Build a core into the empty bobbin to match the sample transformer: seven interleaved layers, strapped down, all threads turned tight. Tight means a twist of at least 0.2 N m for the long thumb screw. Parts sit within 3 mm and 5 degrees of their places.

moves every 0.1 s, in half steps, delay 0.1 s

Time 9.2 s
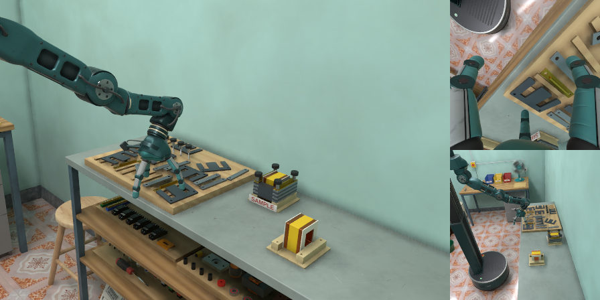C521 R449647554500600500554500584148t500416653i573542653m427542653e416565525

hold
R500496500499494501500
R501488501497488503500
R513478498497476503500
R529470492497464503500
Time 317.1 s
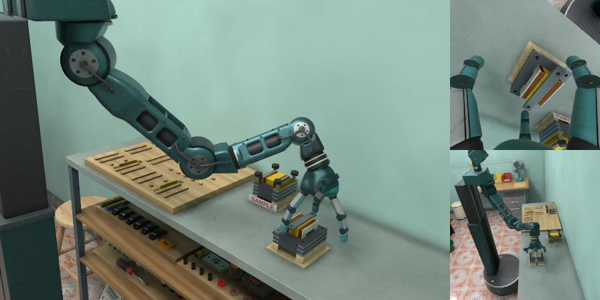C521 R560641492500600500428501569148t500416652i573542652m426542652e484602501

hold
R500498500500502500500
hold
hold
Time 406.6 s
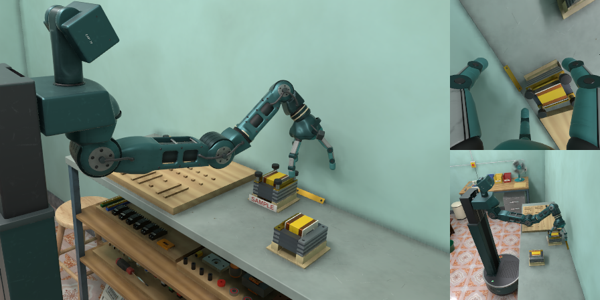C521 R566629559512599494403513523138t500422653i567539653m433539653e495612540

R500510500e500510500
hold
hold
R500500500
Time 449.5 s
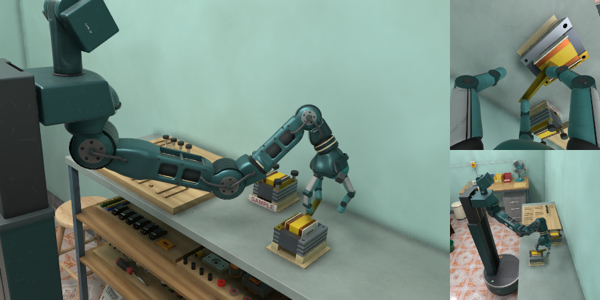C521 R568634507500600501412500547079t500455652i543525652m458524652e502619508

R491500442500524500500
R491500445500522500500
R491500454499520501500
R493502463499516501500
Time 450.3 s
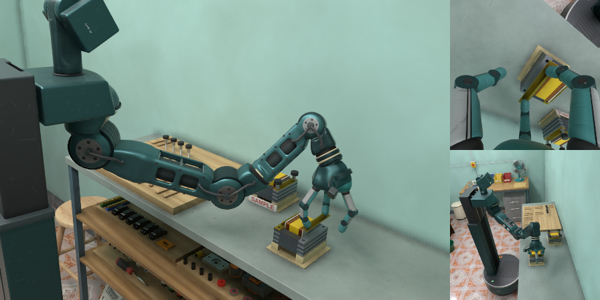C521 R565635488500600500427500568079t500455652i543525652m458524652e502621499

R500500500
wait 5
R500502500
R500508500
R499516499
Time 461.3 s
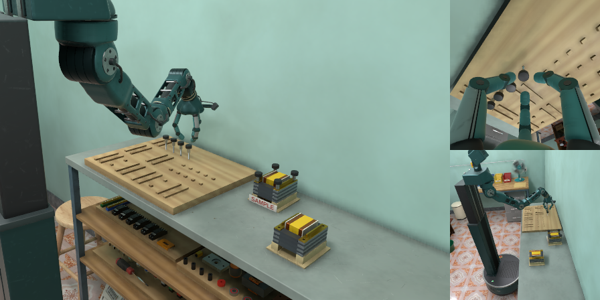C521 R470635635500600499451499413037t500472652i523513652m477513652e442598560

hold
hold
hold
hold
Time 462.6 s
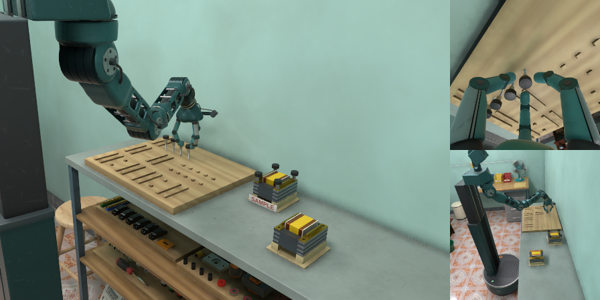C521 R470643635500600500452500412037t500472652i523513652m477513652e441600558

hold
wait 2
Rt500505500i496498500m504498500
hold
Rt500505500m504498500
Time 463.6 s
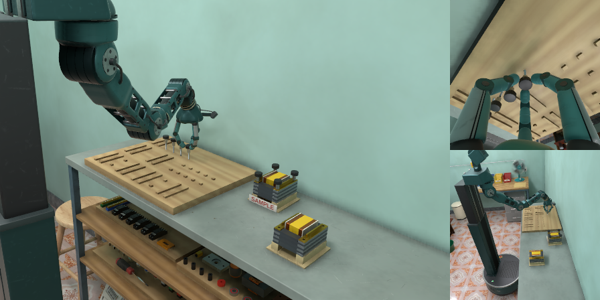C521 R469643635500600500452500412024t500480653i518510652m482510652e441600558

Rt500502499i497498499m503498499
Rt500508496i490494495m510494494
Rt500513493i483490490m517490490
Rt500515492i481489488m519489488
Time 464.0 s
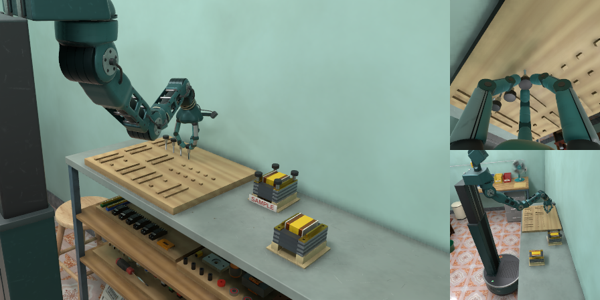C521 R469643635500600500452500412020t500482653i516509653m484509653e441600558

Rt500514493i482490489m518490489
hold
Ri483490490
hold
R500496500
R500490500
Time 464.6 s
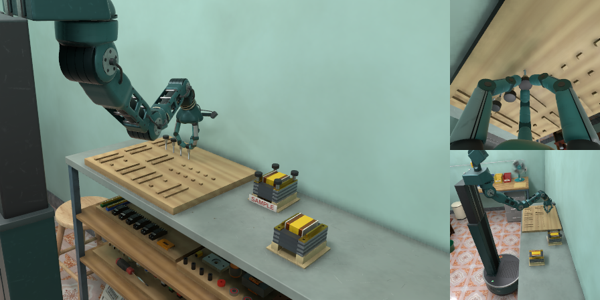C521 R469643635500600500452500412018t500483652i515509652m484509652e441600558

R500480500
R500468500
R501458496
R504454490500502500500
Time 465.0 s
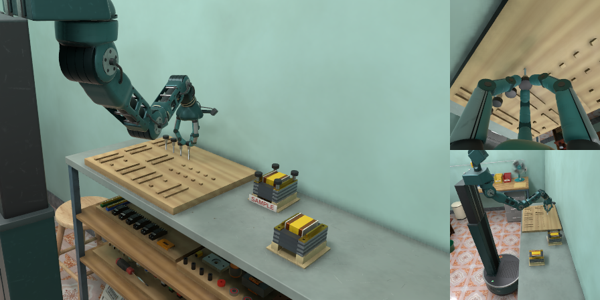C521 R469639635500600501452501412018t500483652i515509652m484509652e441599559

R513458474500508500500
R525464452497514500500
R538472426497520500500
R549478403500526500500
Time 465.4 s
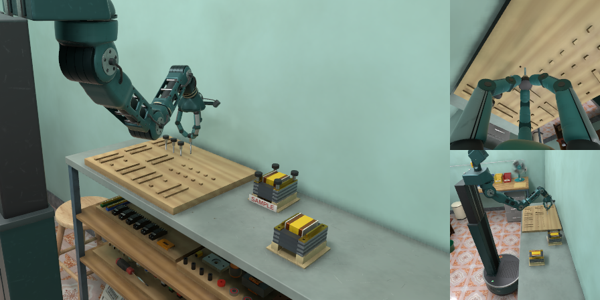C521 R472631630500600500447500415018t500483652i515509652m484509652e443600557

R554484392500530500500
R555488388499530501500
R557490386497532500500
R557494386497532500500
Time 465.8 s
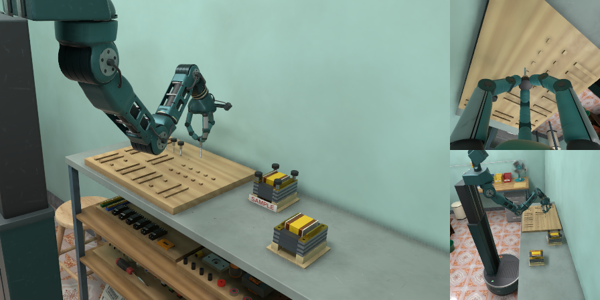C521 R483626608500600501431501427018t500483652i515509652m484509652e447608547

R557496386497532500500
R555496385497532500500
R555496385499532501500
R557494386499532501500
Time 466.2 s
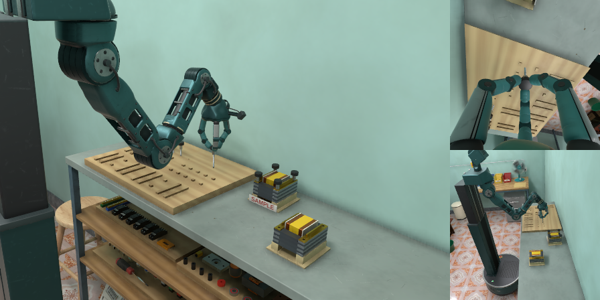C521 R495625584500600501416501446018t500483652i515509652m484509652e451613536

R558492388497534500500
R557490386497534500500
R557490386499534499500
R555486388499534499500
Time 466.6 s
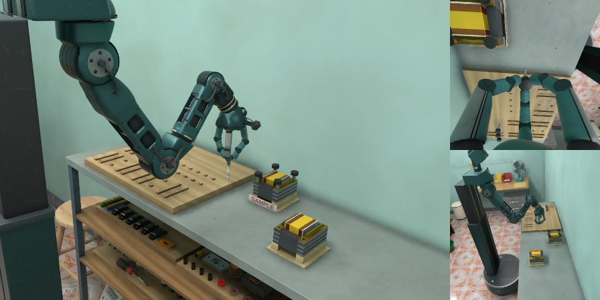C521 R507624560500600501405500468018t500483652i515509652m484509652e457615526

R555484388497534500500
R555484388497534500500
R555488388500534500500
R555490388500534500500
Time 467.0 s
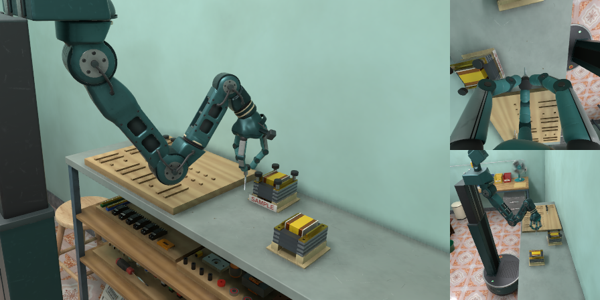C521 R519621535500600500400500492018t500483652i515509652m484509652e464615517

R555492388499534499500
R555494388497532500500
R550500399499530499500
R542510416499524499500
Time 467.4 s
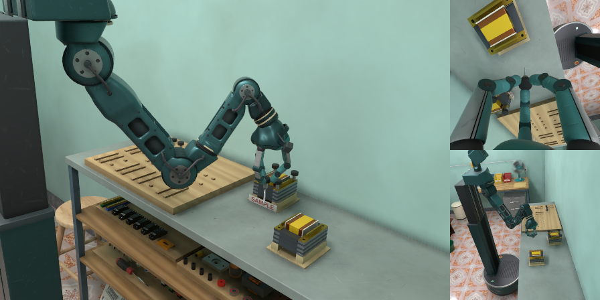C521 R531619511500600501401500517018t500483652i515509652m484509652e472612506

R532516439499518499500
R519516465499510499500
R507512484499504499500
hold
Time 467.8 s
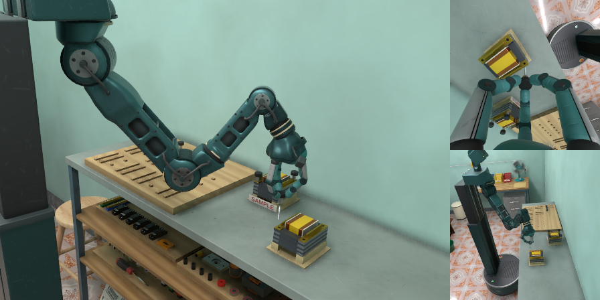C521 R538622497500600500405500531018t500483652i515509652m484509652e474610500

hold
hold
hold
hold
hold
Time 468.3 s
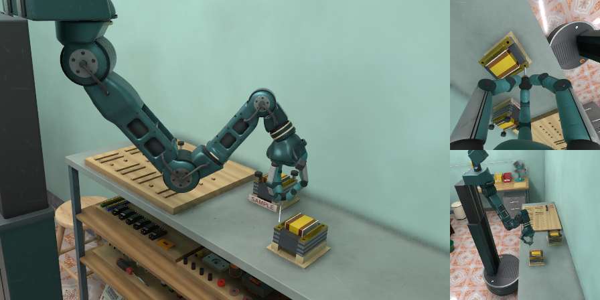C521 R538622497500600500405500531018t500483652i515509652m484509652e474611500

hold
R501504501
R503508500
R501514499497500500500
R500518500
R499518501
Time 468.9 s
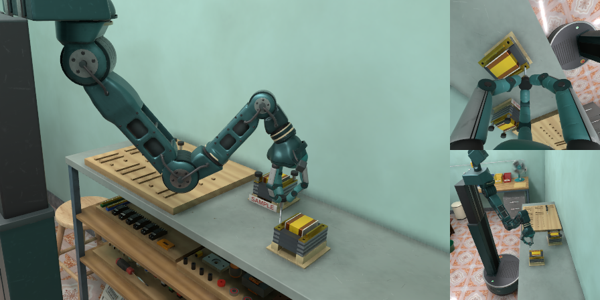C521 R538624497500600499405501531018t500483652i515509652m484509652e473611500

R500514500
R500510500
R500506500
hold
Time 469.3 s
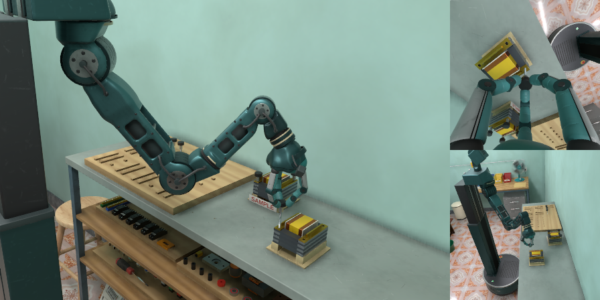C521 R538627497500600499405501531018t500484652i515509652m484509652e471612500

hold
R500506500500542500500
R500510500500582500500
R500514500500600503500
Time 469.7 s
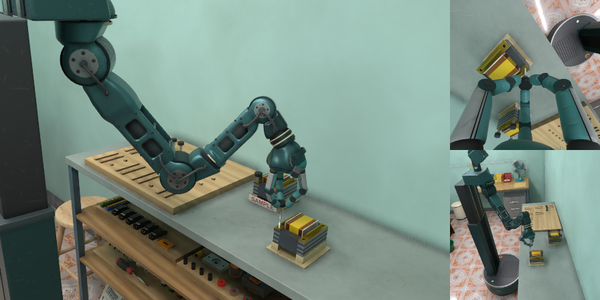C521 R538627497500600499413501549018t500484652i515509651m484509652e472612501

R500516500500588503500
R501520501499520501500
R501522501499446501500
R500510500500408500500
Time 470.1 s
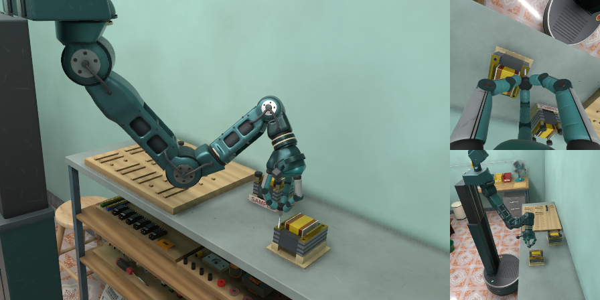C521 R539630497499600499434500575018t500484652i515509651m484509651e474610504

R497504497499414499500
R499506499499482499500
R500508500501556499500
R501510501501594499500
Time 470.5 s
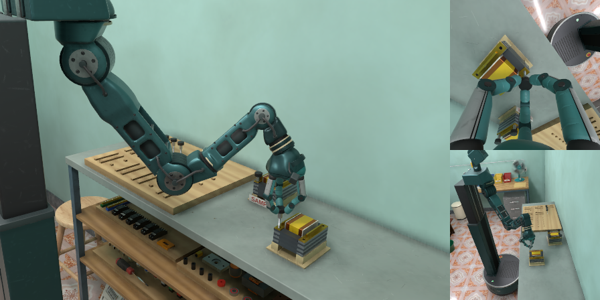C521 R538632497500600498413500550018t500484652i515509651m484509651e470613501

R501510501500588500500
R501508501499518501500
R500506500499442501500
R499508499500406500500
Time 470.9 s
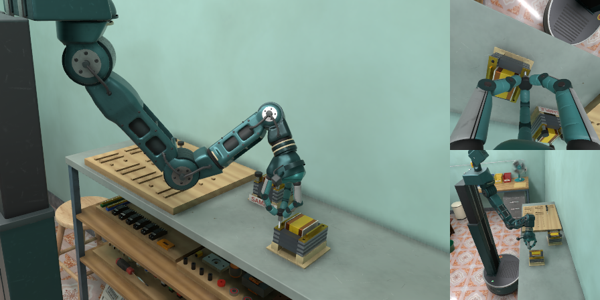C521 R539634497499600499434500575018t500484652i515509651m484509651e473611504

R499508499501414499500
R500508500501482499500
R500510500500550500500
R501510501499552499500
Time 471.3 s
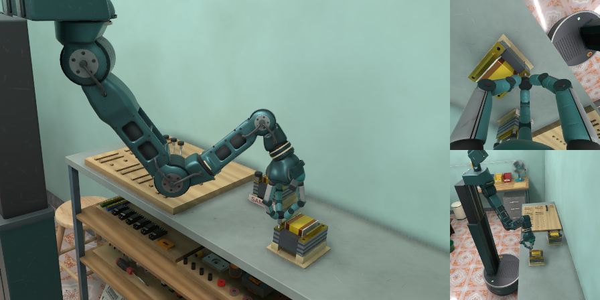C521 R538636497499600499413500550018t500484652i515509651m484509651e468615501

R501508501499516499500
R499508501500462500500
R499508499500428500500
R500504497500444500500
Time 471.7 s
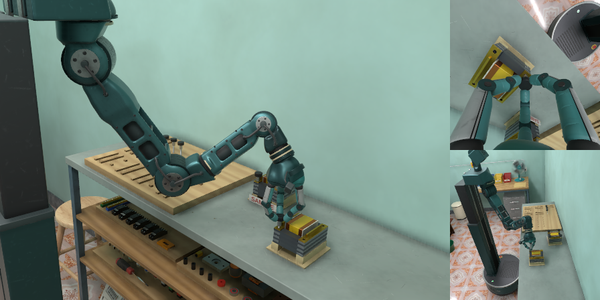C521 R538638497499600498412500547018t500484652i515509651m484509651e468615502

Ri482491490m518491491
hold
hold
R500500500501524499500
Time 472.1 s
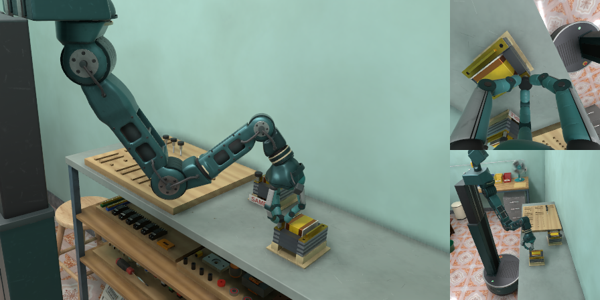C521 R538638497500600498405500531018t500483652i515509652m484509652e466616500

R500500500500548500500
R499500501500566500500
R499500501500578500500
R499500501499582501500
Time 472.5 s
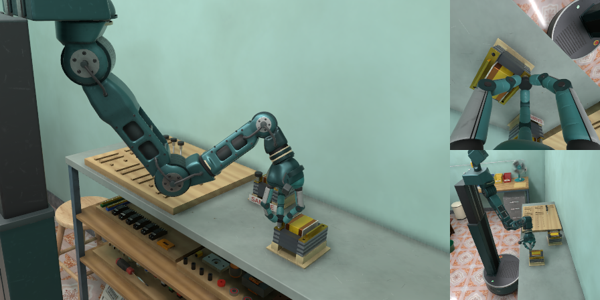C521 R538638497500600499423500564018t500483652i515509652m484509652e468615502

R499500501499582501500
R499500501499572501500i482491489
R499498501499558501500i482491489
R500496500500534500500i482491489
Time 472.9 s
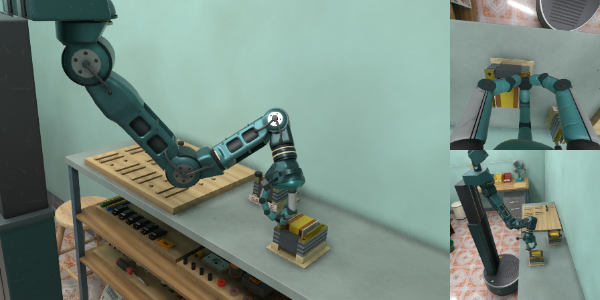C521 R538638497499600499469500595018t500483652i515509651m484509652e474610505

R501494501i482491490
R500494500500502500500i482491490
Ri482491490
Ri482491489
Ri482491489
Rt500510495i486493493m513493493
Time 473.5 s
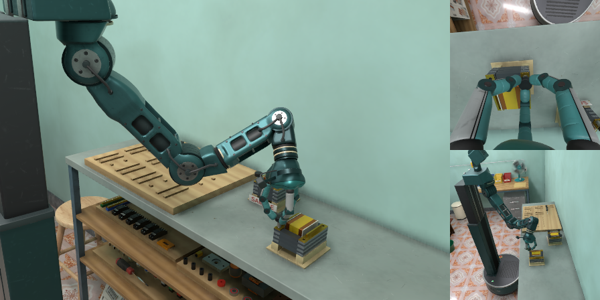C521 R538638497499600500479500598018t500483652i516509652m484509652e476608505

Rt500504498i495498498m505497498
Rt500499500i501500500m499500500
Rt500499500
Rt500498500i501501500m499501500
R499500501t500498500i501501500m498501500
Rt500494500i505503500m495503500
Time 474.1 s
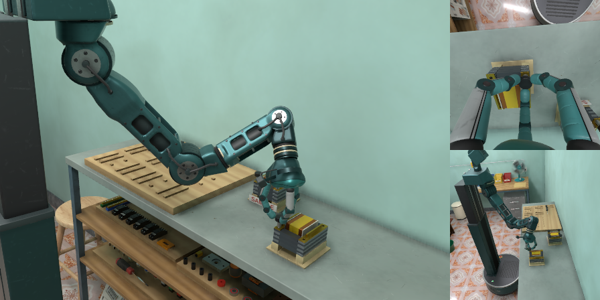C521 R538638497499600499479500598023t500481652i518510652m483510652e476608505

Rt500493500i506503500m494503500
Rt500494500
hold
hold
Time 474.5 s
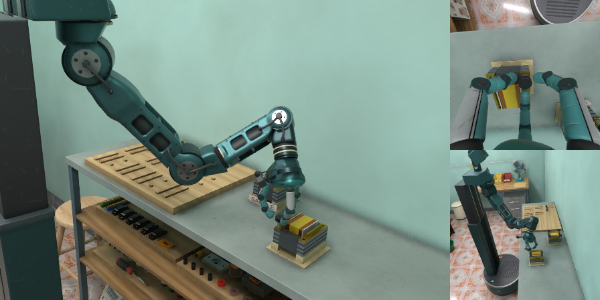C521 R538638497499600499479500598035t500474652i523513652m477513652e476608505

hold
R500502500
hold
R500502500
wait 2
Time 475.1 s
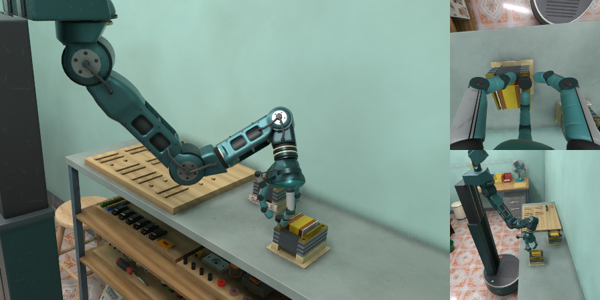C521 R538638497499600500479500598037t500473652i524514652m477514652e476608505

hold
R500494500500498500500
R499486501499496499500
R495474514498488496500
R488468530500476494500
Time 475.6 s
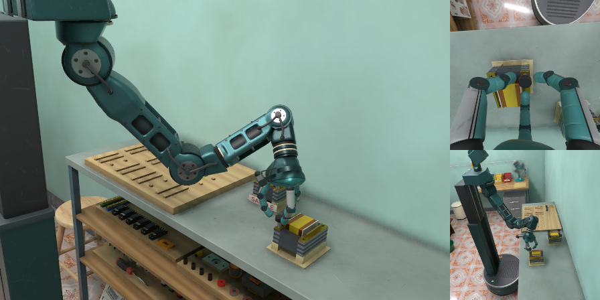C521 R538636497499600499476501597037t500473652i524514652m477514652e476608506

R477468557500462492500
R466472583500450492500
R458480603500440492500
R453488612498436496500
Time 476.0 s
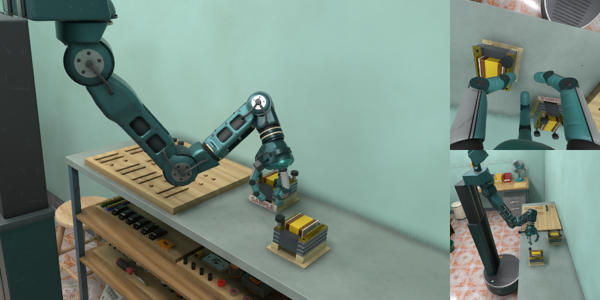C521 R533630511506600499448503585037t500473652i524514652m477514652e471612510

R446498614499436499500
R443504611499438501500
R439512610499440504500
R437514608497442506500
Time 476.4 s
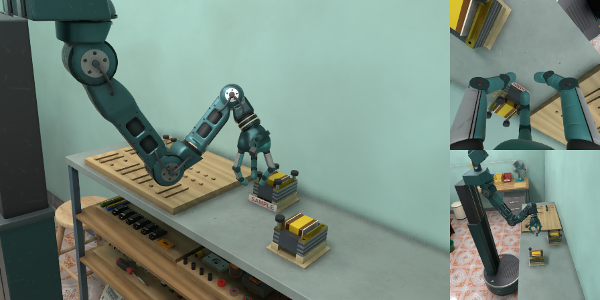C521 R521629535507600501415505552037t500473652i524514652m477514652e461616519

R437516608497444506500
R437514608497448506500
R436510610499450504500
R437506611500450503500
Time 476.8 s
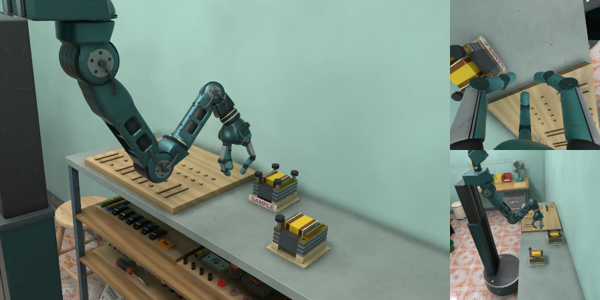C521 R507633559503600499401503514037t500473652i524514652m477514652e453618525

R440502611500450503500
R440500611501452501500
R440500611501454501500
R440502611501456501500
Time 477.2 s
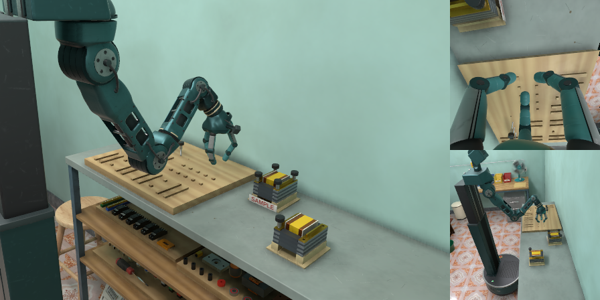C521 R494633582502600499402502478037t500473652i524514652m477514652e447616534

R442502612501456501500
R440504614501456501500
R439506613501456501500
R439506613501454501500
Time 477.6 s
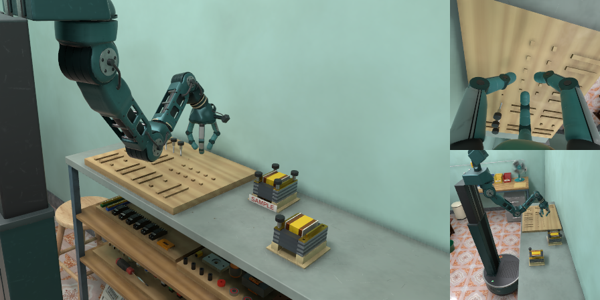C521 R481634606501600499415500447037t500473652i524514652m477514652e443611544

R440504611501454501500
R442502610501456501500
R447502604501460501500
R454500591503464503500
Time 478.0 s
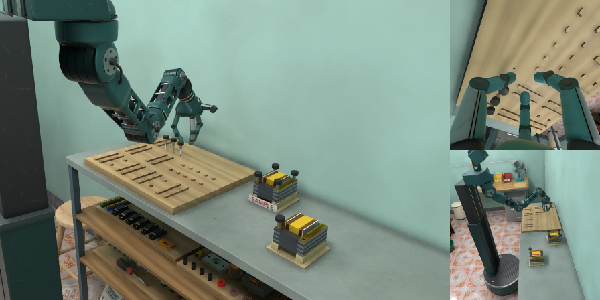C521 R468635630500600499437499422037t500473652i524514652m477514652e439602556

R467498568504472501500
R482498543503482500500
R494498519
hold
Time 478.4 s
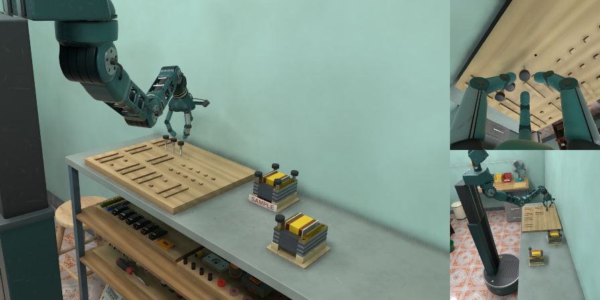C521 R461635643500600499452499412037t500473652i524514652m477514652e438593565

hold
R501500501
hold
hold
hold
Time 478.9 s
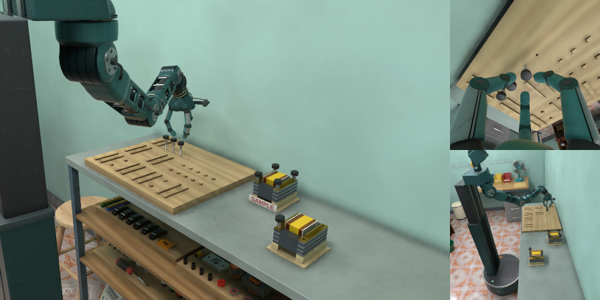C521 R461635643500600500452500412037t500473652i524514652m477514652e438592565

R500506497
R500514497
R500524497
R500532497
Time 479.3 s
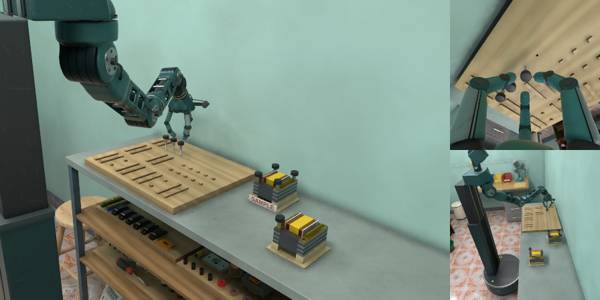C521 R461637643500600500452500412037t500473652i524514652m477514652e438593565

R500532497501500501500
R500526500
R500516500
R500508500
